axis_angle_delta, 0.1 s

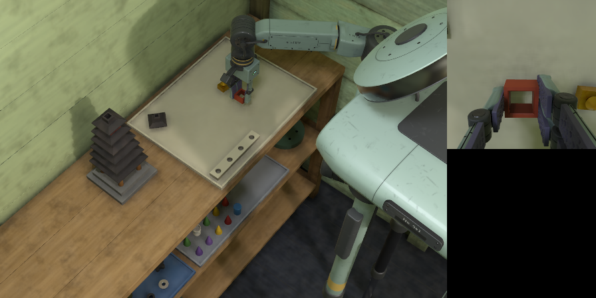R 670 -103 812, 0 0 -100, 99 10 0, 31. Base. Camera -179 793 2247, 42 -41 -81, -70 -71 -1

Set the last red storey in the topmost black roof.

position: 0.6 4.2 3.1; rotation: 0.20 0.97 -0.14 0.2; gripper: 2.2
base: 0.0 0.0 0.0
